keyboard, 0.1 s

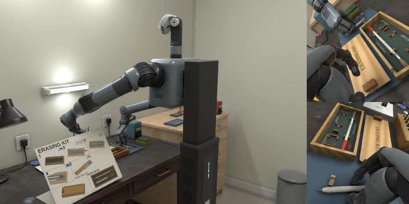R -199 669 1964, 30 94 -16, -77 14 -62, 7, tips 16 30 124, 25 63 125, 6 44 75, -13 40 67. L -417 620 1767, 0 100 -1, -62 -1 -79, 16, tips 17 -24 108, 26 -69 109, 6 -43 75, -13 -40 67. Base. Camera 696, 0 19 98, 100 0 0

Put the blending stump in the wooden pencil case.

R> x7 thumb 0 2 0 index 0 -3 0 L> x1
